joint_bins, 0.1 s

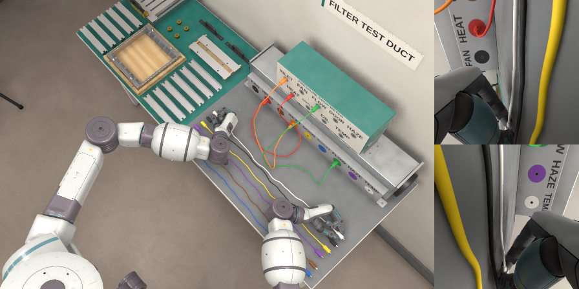R joints 118 38 -94 87 14 -94 34, 925 -355 14, 3 -88 -48, 100 0 8, 0, tips 20 44 153, 24 72 156, 9 54 86. L joints 122 36 -101 87 18 -92 38, 930 333 15, 7 87 -49, -100 3 -8, 0, tips 20 -43 153, 24 -72 155, 8 -54 85. Torso joints 269. Base. Camera 546 -370 1479, 18 37 -91, 75 -65 -12

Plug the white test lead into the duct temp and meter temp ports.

128 128 128 128 128 128 128 0 128 128 128 128 128 128 128 128 128 128 128 128 128 128 128 128 0 128 128 128 128 128 128 128 128 126 128 128 128 128
